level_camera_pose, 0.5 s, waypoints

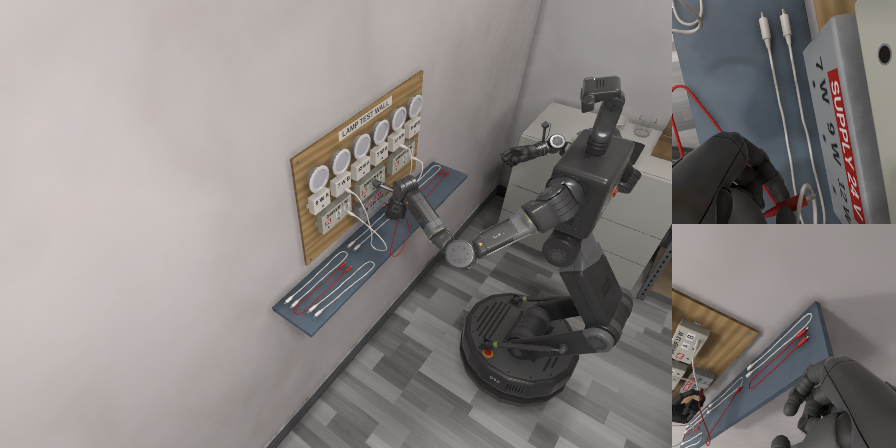R 674 1142 1590, -69 6 -72, -67 33 66, 9, tips 17 30 106, 18 64 107, 6 44 74, -10 41 66, -22 39 60. L 158 1174 1365, 5 53 85, 30 -82 49, 1, tips 16 -34 107, 19 -53 110, 7 -46 62, -10 -44 55, -22 -42 50. Base. Camera 2149, -3 68 73, 100 5 0
R669785647431506428433533566009t500500500i500500500m500500500r500500500l500500500 L539793591505553585530418549001t500500500i500500500m500500500r500500500l500500500 B500500500

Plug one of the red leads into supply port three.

Ri499500500m499500500r500500499 L550792582531569566516428567000t503486492i503514490m500501501l501500500
